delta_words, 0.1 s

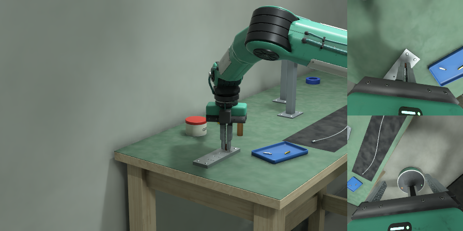R 763 288 1724, 0 100 0, 99 0 11, 110. L 143 571 1566, 0 100 -1, 98 0 -21, 4. Camera 599, 0 29 96, 100 1 0

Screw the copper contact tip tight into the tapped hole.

R right 0 tipaway 0 L right 0 cw 24
